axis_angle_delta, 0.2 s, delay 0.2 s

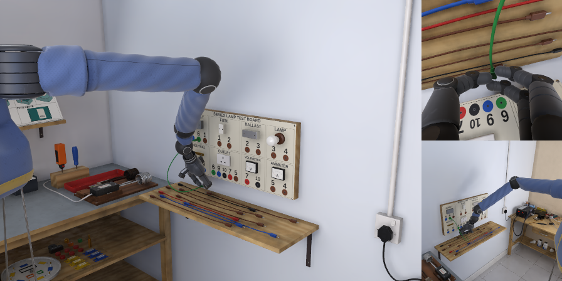R 989 -411 894, 54 -14 -83, 56 79 23, 0, tips 0 -11 160, 15 15 161, -15 0 158. Base. Camera -831 -1059 1577, 92 31 -24, 32 -95 -1

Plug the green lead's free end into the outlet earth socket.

position: -0.1 -0.4 1.1; rotation: 0.00 0.05 -1.00 5.8; thumb: 0.0 1.0 -0.6; index: 0.0 -1.1 -0.5; middle: 0.0 -0.3 -0.2
base: 0.0 0.0 0.0
